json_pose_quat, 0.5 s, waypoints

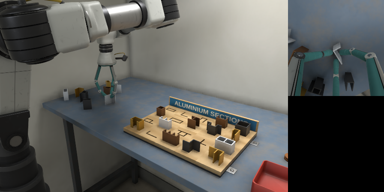R 466 112 842, 0 0 -100, -90 -43 1, 20, tips 0 -17 199, 14 8 199, -14 8 199. Base. Camera -139 -729 1217, 66 67 -35, 71 -71 -2
{"arm": {"position": [0.466, 0.112, 0.842], "rotation": [0.003, 0.846, -0.532, -0.001], "gripper": 0.020, "thumb": [0.000, -0.017, 0.199], "index": [0.014, 0.008, 0.199], "middle": [-0.014, 0.008, 0.199]}, "base": [0.000, 0.000, 0.000]}

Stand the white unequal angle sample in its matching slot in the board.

{"arm": {"position": [0.465, 0.112, 0.842], "gripper": 0.003, "thumb": [0.000, -0.006, 0.199], "index": [0.006, 0.004, 0.199], "middle": [-0.009, 0.005, 0.199]}}
